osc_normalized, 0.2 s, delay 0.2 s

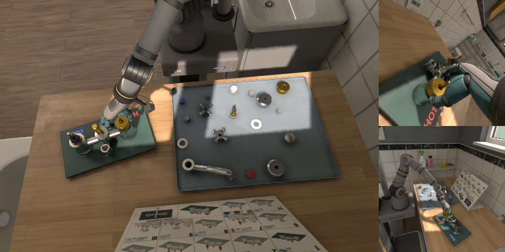R 411 -226 931, -1 1 -100, 34 -94 -1, 45, tips 12 10 104, 20 68 105, 5 67 105. Base. Camera 747 -16 1600, -42 0 -91, 7 100 -3

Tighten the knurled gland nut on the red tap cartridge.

[0.001, -0.001, 0.002, 0.005, -0.006, 0.285, -0.12, 0.000, 0.000, 0.000, 0.000, 0.000, 0.000, 0.006, 0.006, 0.000, 0.000, 0.000, 0.000]
